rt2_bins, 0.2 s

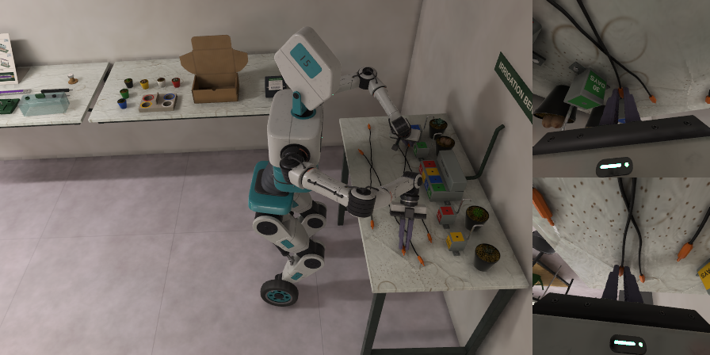R 484 -371 24, -3 -58 -81, 100 -5 0, 12. L 562 239 25, 32 51 -80, -92 37 -14, 12. Base. Camera 171 -1424 1426, -13 70 -71, 99 13 -6

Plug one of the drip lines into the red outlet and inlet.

0 127 132 151 140 120 121 254 128 124 147 115 123 140 255 128 128 128
